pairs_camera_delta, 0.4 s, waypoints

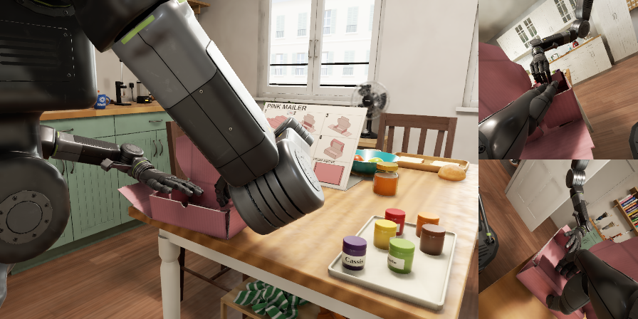R -8 109 831, -8 89 45, -91 -25 32, 48, tips 15 15 125, 21 79 125, 4 78 125, -12 79 122, -27 81 109. L -190 141 928, 31 93 -18, -81 36 47, 29, tips 55 -104 74, 26 -143 97, 4 -153 102, -18 -144 97, -40 -123 85. Base. Camera 353, 1 -97 -22

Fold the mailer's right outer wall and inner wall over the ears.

R: position x=+0 y=+16 z=+8 rotation rx=-4.1 ry=+3.2 rz=-6.0 grip=-2 thumb thumb_x=+0 thumb_y=+1 thumb_z=+0 index index_x=+0 index_y=-1 index_z=+0 middle middle_x=+0 middle_y=+0 middle_z=+0 ring ring_x=+0 ring_y=+0 ring_z=+0 little little_x=+0 little_y=+0 little_z=+0 | L: position x=+0 y=+2 z=+0 rotation rx=-0.3 ry=+0.0 rz=+0.1 grip=-1 thumb thumb_x=+1 thumb_y=+1 thumb_z=+0 index index_x=+0 index_y=+0 index_z=+0 middle middle_x=+0 middle_y=+0 middle_z=+0 ring ring_x=+0 ring_y=+0 ring_z=+0 little little_x=+0 little_y=+1 little_z=+0 | base forward=+0 left=+0 turn_left=-0.1
